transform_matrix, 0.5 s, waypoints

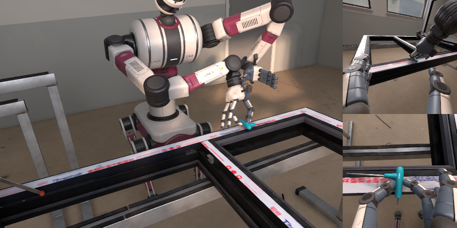R 626 147 725, 49 -3 -87, 5 -100 7, 13, tips 0 -18 145, 23 86 141, 0 13 147, -23 85 141. L 469 335 811, 90 -42 -13, -43 -90 2, 126, tips 0 76 145, 23 -74 147, 0 -74 147, -23 -74 147. Camera 1382 -423 1185, -86 30 -41, 36 93 -8
right matrix: 0.872 0.050 0.486 0.626 0.076 -0.997 -0.032 0.147 0.483 0.065 -0.873 0.725; gripper: 0.013; thumb: 0.000 -0.018 0.145; index: 0.023 0.086 0.141; middle: 0.000 0.013 0.147; ring: -0.023 0.085 0.141
left matrix: 0.125 -0.426 0.896 0.469 -0.042 -0.905 -0.424 0.335 0.991 0.015 -0.131 0.811; gripper: 0.126; thumb: 0.000 0.076 0.145; index: 0.023 -0.074 0.147; middle: 0.000 -0.074 0.147; ring: -0.023 -0.074 0.147

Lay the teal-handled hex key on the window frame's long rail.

right matrix: 0.870 0.051 0.491 0.624 0.074 -0.997 -0.028 0.150 0.488 0.060 -0.871 0.717; gripper: 0.000; thumb: 0.000 -0.013 0.143; index: 0.023 0.084 0.142; middle: 0.000 0.002 0.143; ring: -0.023 0.084 0.142
left matrix: 0.124 -0.426 0.896 0.469 -0.041 -0.905 -0.424 0.335 0.991 0.016 -0.130 0.811
